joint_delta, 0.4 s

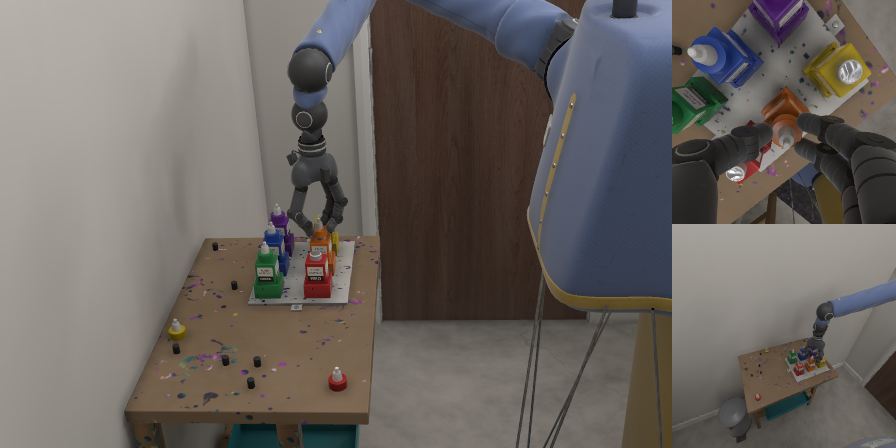R joints 113 45 -122 125 -69 5 -55, 616 -238 127, 0 0 -100, -74 -67 0, 23, tips 0 -23 175, 15 22 177, -15 22 177. Torso joints 723. Base. Camera 412 1325 946, 9 -88 -46, -100 -7 -6

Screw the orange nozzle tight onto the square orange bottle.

R490501505498496493944485t500514495i500489497m500488496
